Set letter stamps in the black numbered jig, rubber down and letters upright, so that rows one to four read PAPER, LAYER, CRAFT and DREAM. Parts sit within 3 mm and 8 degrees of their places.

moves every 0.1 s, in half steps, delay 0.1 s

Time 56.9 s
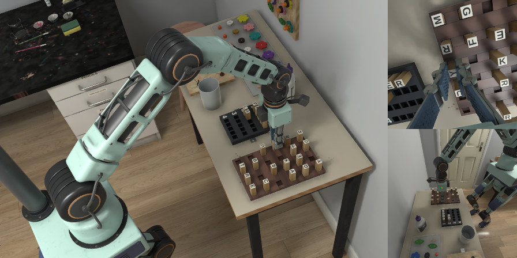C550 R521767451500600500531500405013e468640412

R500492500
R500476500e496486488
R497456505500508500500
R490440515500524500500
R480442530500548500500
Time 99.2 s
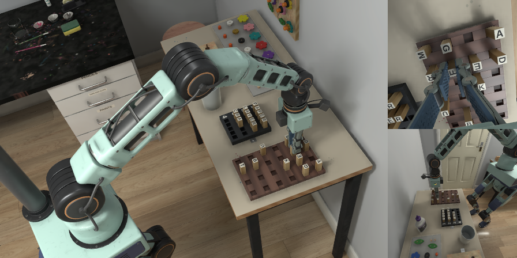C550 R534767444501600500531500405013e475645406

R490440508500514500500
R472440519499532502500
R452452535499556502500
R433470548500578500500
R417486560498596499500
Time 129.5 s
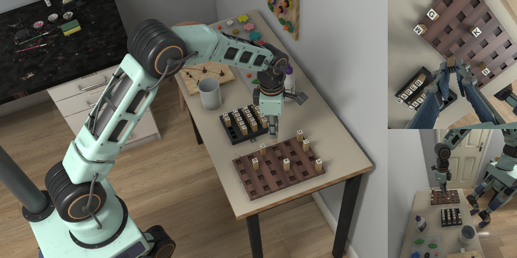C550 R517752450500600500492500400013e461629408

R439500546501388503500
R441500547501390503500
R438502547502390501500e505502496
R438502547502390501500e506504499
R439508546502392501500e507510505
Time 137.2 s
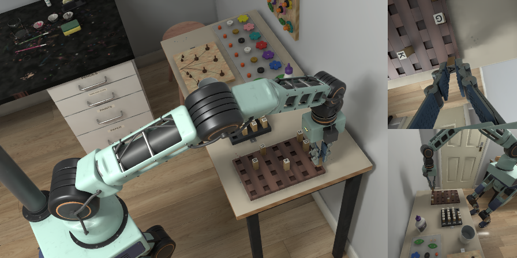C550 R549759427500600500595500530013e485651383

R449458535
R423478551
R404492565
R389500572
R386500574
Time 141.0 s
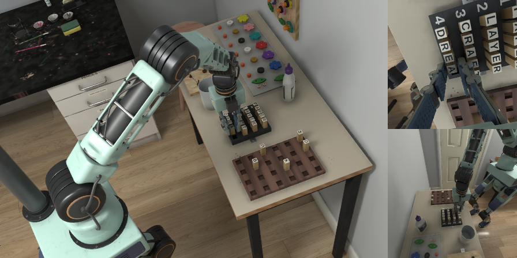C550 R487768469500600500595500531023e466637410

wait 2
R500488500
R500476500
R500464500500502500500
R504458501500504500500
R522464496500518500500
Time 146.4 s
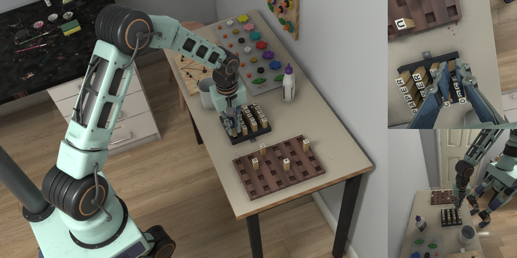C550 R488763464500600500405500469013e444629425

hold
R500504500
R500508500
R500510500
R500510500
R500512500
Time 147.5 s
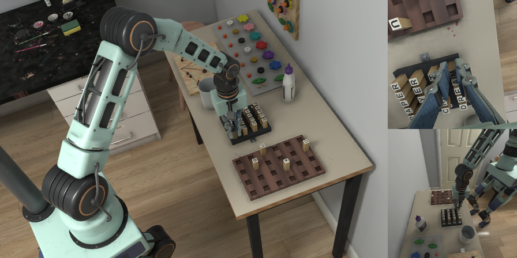C550 R488767464500600500405500469013e445631427

hold
hold
R500500500500500500510
R500500500500500500509
hold
hold
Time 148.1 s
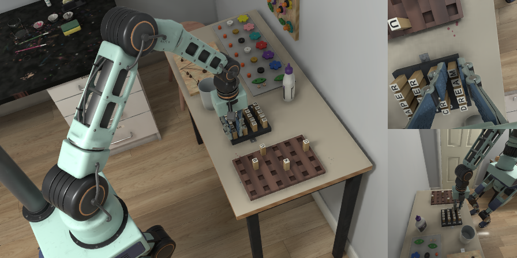C550 R488768464500600500405500469022e445632427

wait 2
R500492500
R500482500
R500466500
R497452501
R492444504
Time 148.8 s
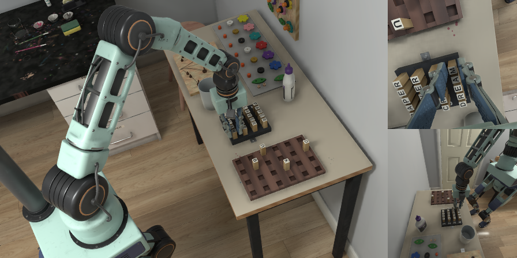C550 R488765464500600500405500469022e444629426

R481444506
R458444515
R437444524
R429450529
R431460525
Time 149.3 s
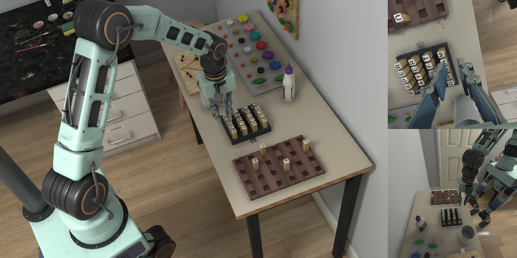C550 R480748468500600500405500469022e434620421

R450476519
R470490511
hold
R497500501
hold
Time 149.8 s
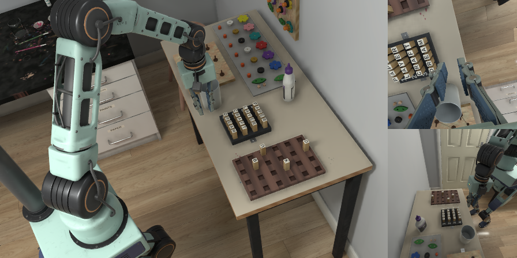C550 R468743472500600500405500469022e427616420

hold
hold
hold
hold
hold
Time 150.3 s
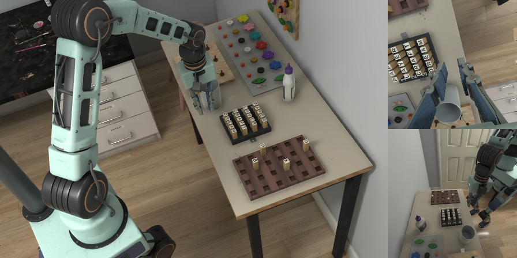C550 R468743472500600500405500469022e427616420

hold
hold
hold
hold
hold
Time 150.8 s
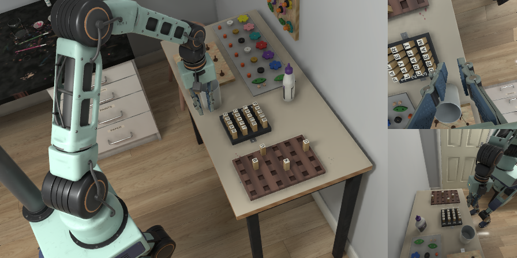C550 R468743472500600500405500469022e427616420

done
